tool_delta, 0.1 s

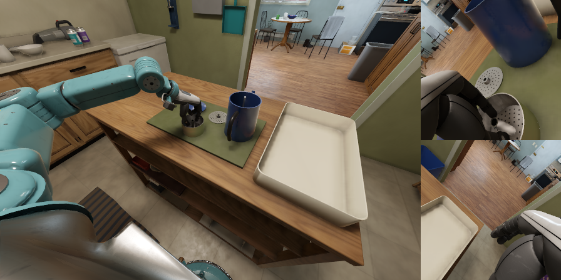R 360 33 144, 0 100 0, 50 0 87, 96, tips 15 -12 123, 21 106 124, 4 106 125. L -70 346 432, 0 100 0, -76 0 -65, 14, tips 15 -26 125, 15 -67 126, 7 -43 74. Camera 1246, 0 72 69, 100 0 0

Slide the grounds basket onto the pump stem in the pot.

R500500500 L500500500500500500497t500497500i500505500m500500500
